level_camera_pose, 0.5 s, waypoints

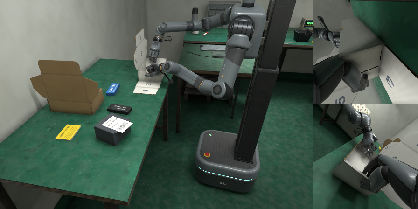R -24 594 1548, -17 98 -11, -23 -15 -96, 19, tips 17 30 123, 25 65 124, 6 65 124, -14 62 121. L -87 614 1332, -90 43 6, -6 1 -100, 0, tips 15 -36 109, 24 -51 107, 6 -45 64, -14 -43 57. Base. Camera 662, -1 54 84, 100 2 0
R494648637483598489477485404019t500500500i500500500m500500500r500500500 L478654583410543506494501400000t500500500i500500500m500500500r500500500 B500500500

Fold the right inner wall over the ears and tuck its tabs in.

R492656638467594506480500402004t500506498i500498500m500498500 L478654583408539506494500400000t506477485i499516489r500501500
